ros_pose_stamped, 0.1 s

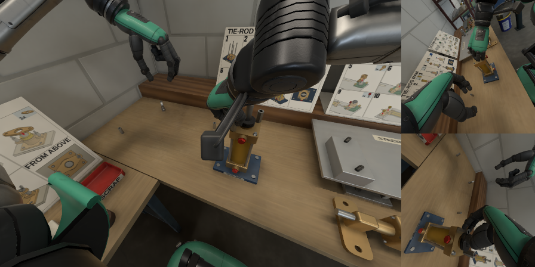R 409 76 1045, 44 -26 -86, 38 92 -8, 6, tips 15 36 124, 24 56 125, 6 58 125, -10 40 62, -21 39 55. L 436 290 1123, 1 0 -100, -35 94 -1, 40, tips 15 -20 125, 23 -74 125, 6 -75 126, -10 -41 66, -22 -39 60. Base. Head 24 36. Camera 152 36 1258, 63 33 -71, 40 -91 -7
right_pose: {position: {x: 0.4094, y: 0.0763, z: 1.0447}, orientation: {x: 0.178, y: 0.948, z: -0.089, w: 0.248}}
right_gripper: {position: 0.0059}
right_thumb: {thumb_x: 0.0149, thumb_y: 0.0364, thumb_z: 0.1240}
right_index: {index_x: 0.0237, index_y: 0.0563, index_z: 0.1250}
right_middle: {middle_x: 0.0062, middle_y: 0.0582, middle_z: 0.1246}
right_ring: {ring_x: -0.0099, ring_y: 0.0403, ring_z: 0.0618}
right_little: {little_x: -0.0208, little_y: 0.0393, little_z: 0.0554}
left_pose: {position: {x: 0.4363, y: 0.2897, z: 1.1227}, orientation: {x: -0.178, y: 0.984, z: -0.002, w: 0.003}}
left_gripper: {position: 0.0396}
left_thumb: {thumb_x: 0.0150, thumb_y: -0.0195, thumb_z: 0.1246}
left_index: {index_x: 0.0235, index_y: -0.0737, index_z: 0.1254}
left_middle: {middle_x: 0.0062, middle_y: -0.0745, middle_z: 0.1257}
left_ring: {ring_x: -0.0098, ring_y: -0.0407, ring_z: 0.0662}
left_little: {little_x: -0.0215, little_y: -0.0389, little_z: 0.0596}
base: {forward: 0.0000, left: 0.0000, turn_left: 0.000}
head: {pan: 0.420, tilt: 0.630}

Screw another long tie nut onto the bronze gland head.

right_pose: {position: {x: 0.4119, y: 0.0774, z: 1.0448}, orientation: {x: 0.424, y: 0.866, z: -0.150, w: 0.219}}
right_gripper: {position: 0.0000}
right_thumb: {thumb_x: 0.0179, thumb_y: 0.0615, thumb_z: 0.1132}
right_index: {index_x: 0.0214, index_y: 0.0448, index_z: 0.1205}
right_middle: {middle_x: 0.0055, middle_y: 0.0464, middle_z: 0.1190}
right_ring: {ring_x: -0.0099, ring_y: 0.0403, ring_z: 0.0589}
right_little: {little_x: -0.0205, little_y: 0.0393, little_z: 0.0542}
left_pose: {position: {x: 0.4369, y: 0.2900, z: 1.1223}, orientation: {x: -0.178, y: 0.984, z: -0.003, w: 0.003}}
left_gripper: {position: 0.0399}
left_thumb: {thumb_x: 0.0151, thumb_y: -0.0194, thumb_z: 0.1246}
left_index: {index_x: 0.0234, index_y: -0.0741, index_z: 0.1261}
left_ring: {ring_x: -0.0098, ring_y: -0.0407, ring_z: 0.0663}
left_little: {little_x: -0.0216, little_y: -0.0394, little_z: 0.0591}
base: {forward: -0.0001, left: 0.0000, turn_left: 0.000}
